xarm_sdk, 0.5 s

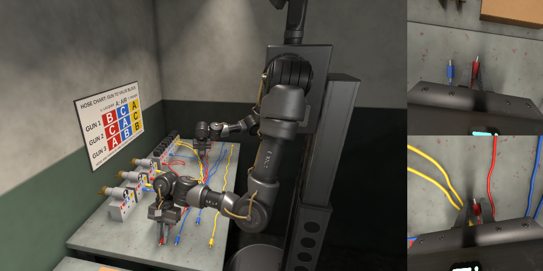R 479 -274 865, 10 -30 -95, -95 -32 0, 24. L 431 377 864, 1 31 -95, 100 -4 0, 15. Base. Camera 118 874 1512, 27 -88 -39, -96 -28 -2
right.set_servo_cartesian([479.1, -273.8, 864.7, -179.8, -18.3, -71.6])
right.set_gripper_position(186)
left.set_servo_cartesian([430.8, 377.5, 864.5, 180.0, -17.8, 88.0])
left.set_gripper_position(113)
base.move(0.0, 0.0, 0.0)

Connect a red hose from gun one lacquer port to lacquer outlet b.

right.set_servo_cartesian([475.4, -258.3, 863.5, -180.0, -17.8, -71.5])
right.set_gripper_position(0)
left.set_servo_cartesian([431.1, 377.4, 862.4, 180.0, -17.8, 88.0])
left.set_gripper_position(3)
base.move(-0.2, 0.0, 0.0)
